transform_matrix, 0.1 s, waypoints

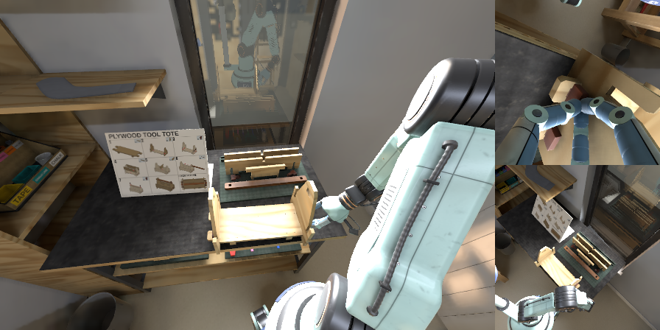R 237 -155 68, 13 56 -82, 25 78 58, 0, tips 0 -3 145, 5 8 147, -5 8 147. Base. Camera 43 181 697, 65 -26 -72, -37 -93 0
matrix: -0.958 0.254 0.134 0.237 0.285 0.777 0.561 -0.155 0.038 0.575 -0.817 0.068; gripper: 0.000; thumb: 0.000 -0.003 0.145; index: 0.005 0.008 0.147; middle: -0.005 0.008 0.147
base: 0.000 0.000 0.000

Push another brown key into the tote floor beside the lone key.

matrix: -0.957 0.258 0.130 0.237 0.286 0.784 0.551 -0.154 0.040 0.565 -0.824 0.051; gripper: 0.001; thumb: 0.000 0.002 0.142; index: -0.007 -0.004 0.140; middle: 0.007 -0.004 0.139
base: 0.000 0.000 0.001
